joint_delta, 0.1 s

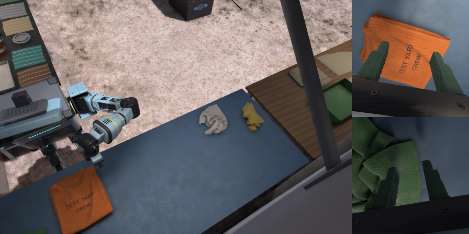R joints 100 70 -90 99 84 -79 -54, 468 -432 876, 0 0 -100, -99 11 0, 36. L joints 134 41 -86 107 110 -102 -17, 442 183 1145, 1 0 -100, 100 8 1, 60. Torso joints 441. Base. Camera 1042 213 2323, -45 33 -83, 52 85 6

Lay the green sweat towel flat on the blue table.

R488501497492495515440500 B500500500
